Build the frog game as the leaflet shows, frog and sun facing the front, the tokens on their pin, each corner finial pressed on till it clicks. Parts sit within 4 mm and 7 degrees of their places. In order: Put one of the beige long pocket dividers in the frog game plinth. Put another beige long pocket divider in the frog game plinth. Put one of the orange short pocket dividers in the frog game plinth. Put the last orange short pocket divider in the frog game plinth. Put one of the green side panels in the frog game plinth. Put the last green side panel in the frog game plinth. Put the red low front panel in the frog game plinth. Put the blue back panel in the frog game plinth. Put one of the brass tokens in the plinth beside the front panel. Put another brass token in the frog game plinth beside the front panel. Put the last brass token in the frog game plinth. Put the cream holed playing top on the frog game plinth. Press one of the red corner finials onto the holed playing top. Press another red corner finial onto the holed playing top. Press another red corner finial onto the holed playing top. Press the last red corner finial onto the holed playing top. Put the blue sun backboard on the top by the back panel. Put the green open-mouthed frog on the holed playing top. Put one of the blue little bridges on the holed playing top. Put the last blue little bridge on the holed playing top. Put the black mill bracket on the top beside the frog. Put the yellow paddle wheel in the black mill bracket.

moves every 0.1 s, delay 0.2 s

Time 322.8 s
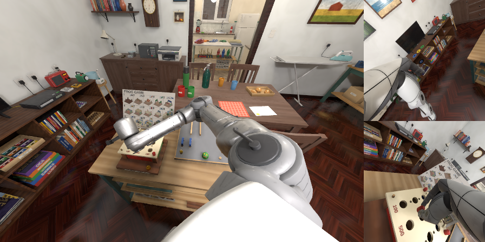C543 R431640361506599510450494586002t516537634i518564635m507547571r489537570e525588366 L376560214500600500585499447104t509510633i525388635m506387635r489387631e405535118 E458542

R477505490501498501500e476502492
R482506492
R487507494
R493506497
R498505498
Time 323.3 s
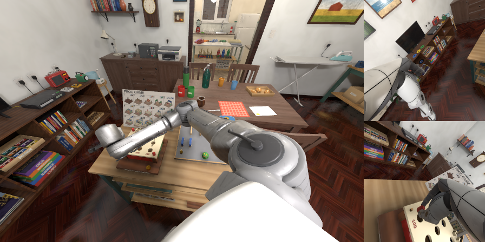C543 R415643355505599511447494584002t516537634i518564635m507547571r489537570e510590361 L376560214500600500585499447104t509510633i525388635m506387635r489387631e405535118 E458542

hold
R501500500
hold
hold
hold
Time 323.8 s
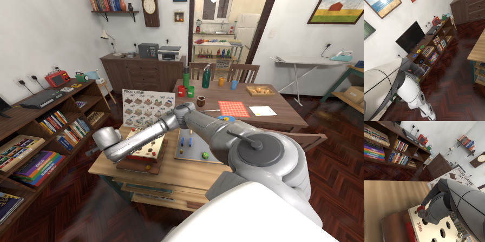C543 R413645354505599511447493584002t516537634i518564635m507547571r489537570e508592359 L376560214500600500585499447104t509510633i525388635m506387635r489387631e405535118 E458542

hold
R503500501
hold
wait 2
R502500500499500500500
R502502500498500499500
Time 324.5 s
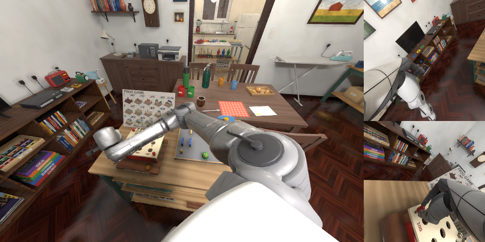C543 R413646354505599511447493584002t516537634i518564635m507547571r489537570e508592359 L376560214501600500585499447104t509510633i525388635m506387635r489387631e405535118 E458542

R502503500
hold
R501500500
hold
hold
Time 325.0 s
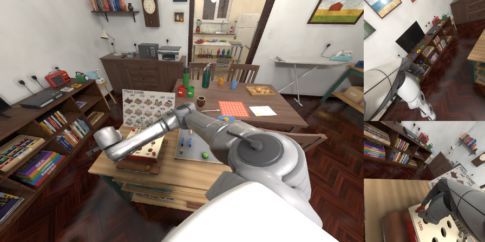C543 R413647354506599509447495585002t516537634i518564635m507547571r489537570e508593359 L376560214501600500585499447104t509510633i525388635m506387635r489387631e405535118 E458542

hold
R501499500501500500500
R501501500
R501503500
R501504500
R501504500
hold
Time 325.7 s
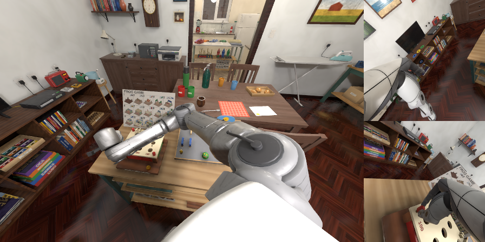C543 R413648354506599510447495584002t516537634i518564635m507547571r489537570e508593359 L376560214501600500585499447104t509510633i525388635m506387635r489387631e405535118 E458542

R502502500
hold
hold
hold
R501500500
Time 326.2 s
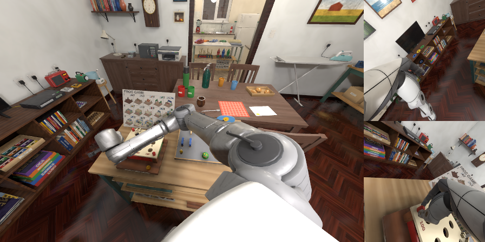C543 R413649354506599510447495584002t516537634i518564635m507547571r489537570e508594359 L376560214501600500585499447104t509510633i525388635m506387635r489387631e405535118 E458542

R501501500
R502503500
R502504500
R501504500
R501504500
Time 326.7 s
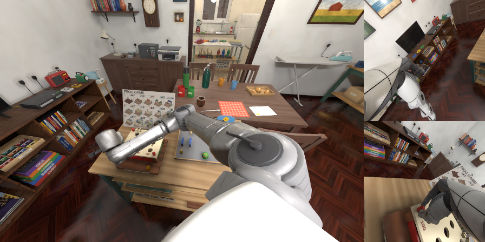C543 R413650354506599510447495584002t516537634i518564635m507547571r489537570e508594358 L376560214501600500585499447104t509510633i525388635m506387635r489387631e405535118 E458542

R501506500
R501508500
R502510500
R502512500
hold
